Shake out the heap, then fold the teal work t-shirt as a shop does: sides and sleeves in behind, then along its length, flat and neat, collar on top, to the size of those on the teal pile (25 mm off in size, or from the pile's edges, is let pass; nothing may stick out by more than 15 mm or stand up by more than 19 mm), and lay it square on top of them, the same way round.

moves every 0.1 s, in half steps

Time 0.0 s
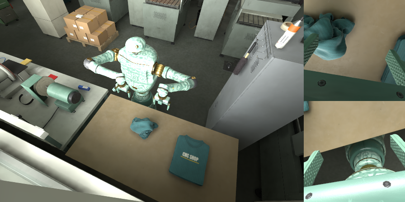C554 R440764458500600500410500544110e374697486 L523745414501600500589499455110e585709448

hold
B500503501
B500511503
B499521506
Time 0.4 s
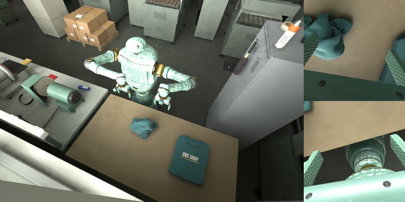C554 R441764457500600500410500544110e376697485 L525745414501600500589499455110e587709448

L507502497 B499530509
B499537511
B499541512
R500498502 B499543513
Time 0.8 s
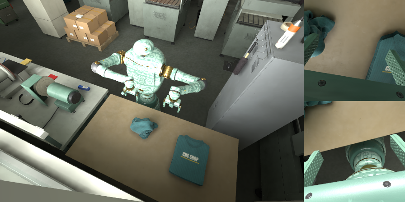C554 R461764448500600500409500541110e392697475 L546745408501600500591499459110e604709445

B499543512
B499540511
B499532510
B499524507
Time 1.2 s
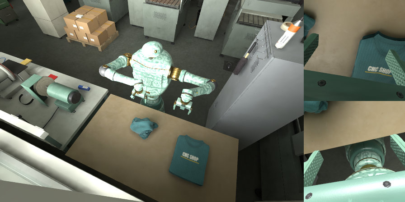C554 R479763441500600500407500538110e409697465 L565746403501600500592499462110e622709442

B499514504
hold
hold
hold
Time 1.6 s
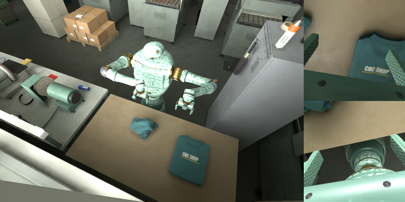C554 R481763440500600500407500537110e413697463 L567745403501600500592499462110e626709442

hold
hold
E493500
E471499
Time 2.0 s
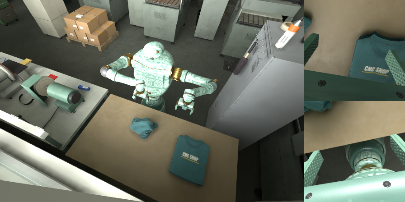C554 R481763440500600500407500537110e413697463 L567745403501600500592499462110e626709442

E439498
E410496
E396496
E401496
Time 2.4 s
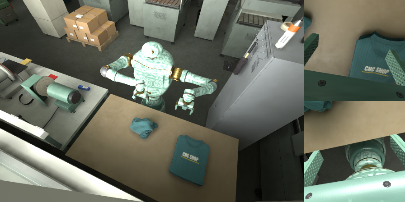C554 R481763440500600500407500537110e413697463 L567745403501600500592499462110e626709442

E425497
hold
hold
hold
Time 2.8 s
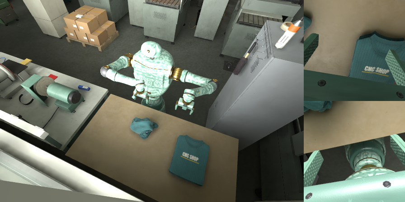C554 R481763440500600500407500537110e413697463 L567745403501600500592499462110e626709442

hold
hold
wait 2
R496500501 L494498502500504500500
R491500505 L486500502500508500496
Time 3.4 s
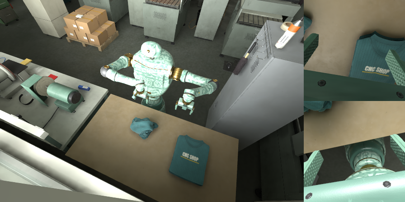C554 R481763440500600500407500537110e413697464 L567745403501600500592499461110e626709442

R482500508500498500500 L471500503500514500500
R472502511 L459500504500520500496
R466502513500498500500 L449502505500524500500
R462502514500496500500 L444506507500528500497
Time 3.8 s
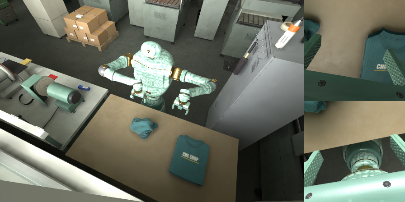C554 R475764442500600500407500536110e407698466 L559746404501600500586499448102e622704437

R462502514 L442508508499530503500
R463504516500498500500 L442510508499530503496
R463502516500496500500 L442512508501530502500
R461502514 L442514510500530500496
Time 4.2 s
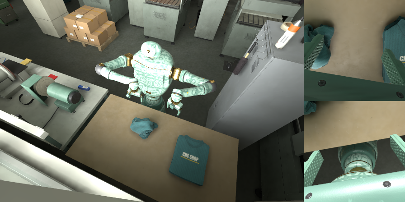C554 R467765445501600500406501533110e400699472 L546748405501600500572500430095e614699430

R461502514501496502500 L442516510498530501500
R463502516 L442518510499530503496
R463502516500498500500e469516529 L442518510501530502500
R461504514500496500500 L440520510501530502496
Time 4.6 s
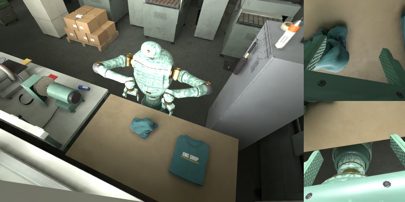C554 R459765449500600500405500531110e392701478 L533753407501600500554499416087e604697423

R461504514 L440522510501530502500
R462502514501498502500 L442524510498530501497
R462502514501496502500 L443526512498530501500
R463502516 L441526512501530502496
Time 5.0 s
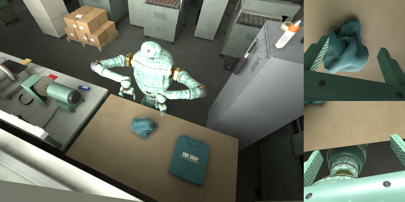C554 R450766451500600500404500529110e386703485 L521758410501600500533499406080e593698416

R461504516500498500500 L440526510501530502500
R461504514500496500500 L440528510499530503496
R463502516 L441528512499530503500
R463502516500498500500 L443530514500528500495
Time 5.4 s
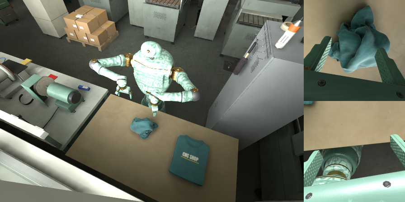C554 R441767454500600499404500526110e380705494 L507764412500600500510500401072e580701410

R462502514500496500500 L443530514500528500500
R461502514 L441532512499528503495
R463502516503498501500 L441538512499528503500
R463504516503496501500 L442544514500526500494
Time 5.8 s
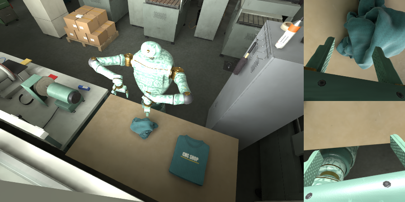C554 R434767457500600499403500524110e376707503 L496771415500600500491500400062e566707407

R462504514500496500500 L442550514500526500500
R462502514 L444554515499526503495
R466502513500498500500 L448552514499524503500
R473502513 L457544511498518501500
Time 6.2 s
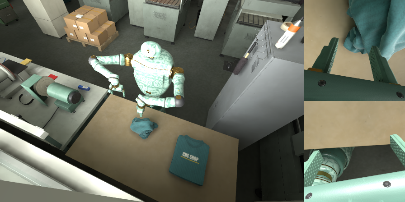C554 R425768460500600500402500522110e373710511 L483782418500600500471501404051e553716406

R482500508 L471532507498512501500
R489500506501498502500 L482520503501508502500
L492508502501504502500
L498502501
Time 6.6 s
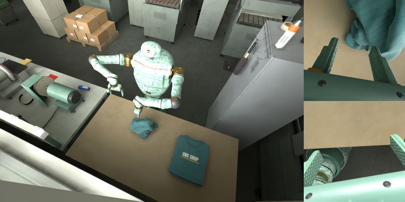C554 R422769461500600500402500521110e372711514 L477789420500600501463501407051e548720406

R500498500
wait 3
L503498501
R503498501
hold
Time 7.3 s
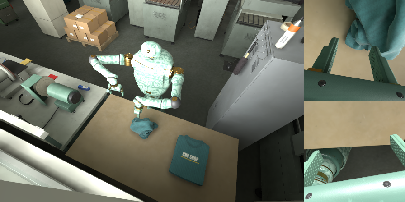C554 R422768461500600500402500521110e372710514 L477788420500600500463500407051e548720406

hold
hold
L501500502496500501497
L501504504492500502500
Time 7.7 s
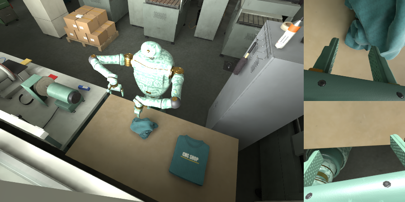C554 R422768461500600500402500521110e372710514 L477789420499600498463498407048e548720406

L500508508487498504500
L500512513479496507496
L498516515473496508500
L498518515471496509500
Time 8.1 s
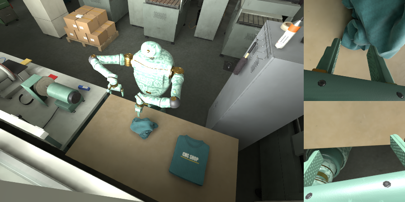C554 R422768461500600500402500521110e372710514 L477792422494598482465481408044e547719407

L500518513471496509500
L499518511470496511495
L499518509470494511500
L499518509469494510497
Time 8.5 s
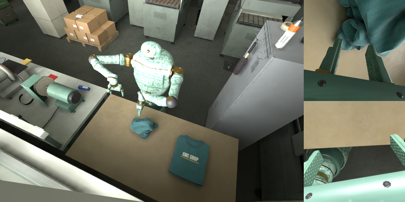C554 R422768461500600500402500521110e372710514 L477796424488591460471458414036e541720408

L499516504471496509500
L498518501470496511500
L499518498469496510500
L501516496469496508497
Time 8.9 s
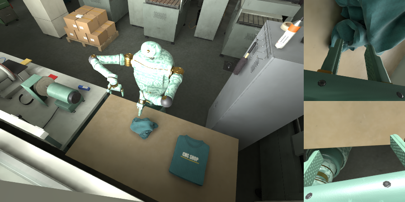C554 R422768461500600500402500521110e372710514 L477800424482578440477438425033e533723411

L500516494471496507500
L499516496471494507500
L499514498473494506500
L501514497477496507500
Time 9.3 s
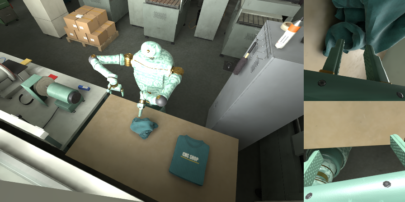C554 R422768461500600500402500521110e372710514 L476804423481563425484422439033e523727415

L502510499485498505500
L500504500490500503500
L500500500494500502500
L501500502
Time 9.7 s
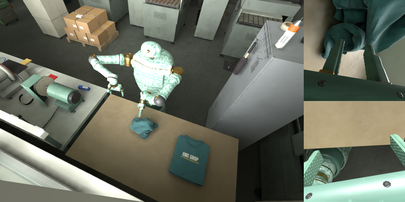C554 R422768461500600500402500521110e372710514 L476805422480557420486418444033e520730418

hold
hold
L500500492
L497502484
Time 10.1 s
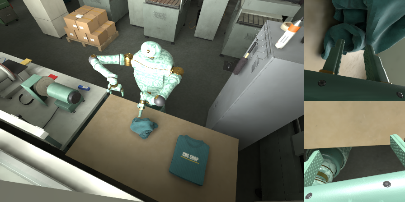C554 R422768461500600500402500521110e372710514 L476805421480557421486418444033e520730417

L497506476
L495512470
L494518468e524520490
L497520470499500498500e530532489
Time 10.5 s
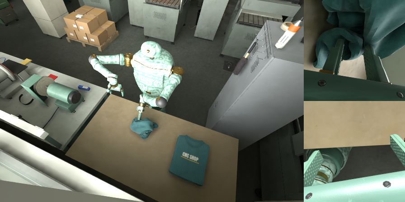C554 R422768461500600500402500521110e372710514 L475808415480557420486418444033e524732416

L499518475e527530492
L500512485e520522496
L500506494e512512498
R501500502
